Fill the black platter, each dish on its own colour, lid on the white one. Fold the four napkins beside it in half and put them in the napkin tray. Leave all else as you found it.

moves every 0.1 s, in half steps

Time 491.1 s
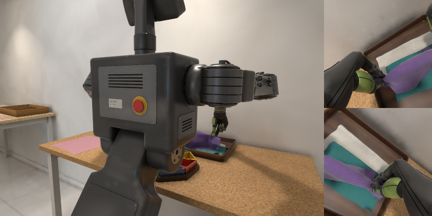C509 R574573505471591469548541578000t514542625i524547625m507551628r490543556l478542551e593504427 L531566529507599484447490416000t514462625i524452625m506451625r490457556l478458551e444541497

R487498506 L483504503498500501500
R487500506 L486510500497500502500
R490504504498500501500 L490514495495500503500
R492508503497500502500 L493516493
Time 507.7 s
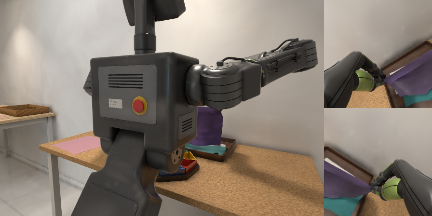C509 R576533494501599515553487584000t515539625i524548625m507550626r490543556l478542551e606479403 L531532522515598509448516416000t514460625i525451625m506450627r490457556l478458551e447531502

R492474476 L495472480
R494480483 L495476484
R496486486 L494482487
R497490492
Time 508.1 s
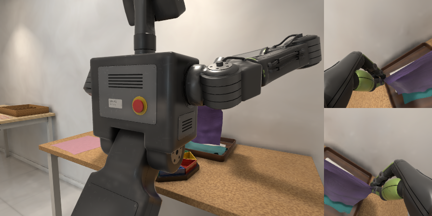C509 R575529490502599515552486584000t515539625i524548625m507550626r490543556l478542551e607476400 L530528518515598509448516416000t514460625i525451625m506450627r490457556l478458551e448529502

L498496497
hold
hold
hold
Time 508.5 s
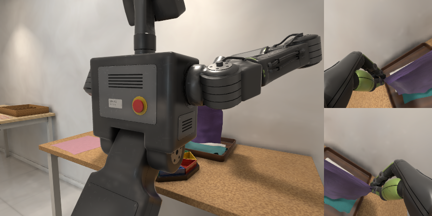C509 R575528490502599515552486584000t515539625i524548625m507550626r490543556l478542551e607476400 L530528518515598509448515416000t514460625i525451625m506450627r490457556l478458551e448529502

R498498497
hold
hold
hold
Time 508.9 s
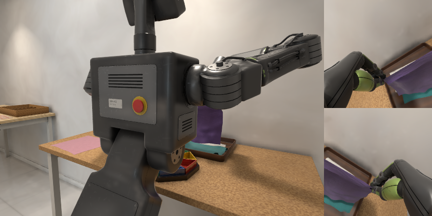C509 R575528490502599515552486584000t515539625i524548625m507550626r490543556l478542551e607476400 L530528518515599509448515416000t514460625i525451625m506450627r490457556l478458551e448529502

hold
R499498498502500499500
hold
hold
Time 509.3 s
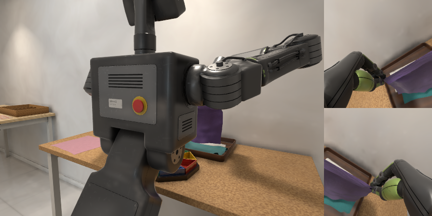C509 R575528490502599516552486584000t515539625i524548625m507550626r490543556l478542551e607476400 L530528518515599509448515416000t514460625i525451625m506450627r490457556l478458551e448529502

hold
hold
hold
hold
